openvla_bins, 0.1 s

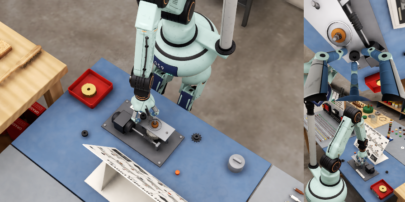R -36 60 1877, 0 55 83, -98 -15 10, 40, tips 0 -28 146, 24 14 146, -24 14 146. Base. Camera 1711, 0 -55 -84

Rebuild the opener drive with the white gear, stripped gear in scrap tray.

128 126 125 128 128 128 72 128 128 128 128 128 128 128 128 128 128 128 128
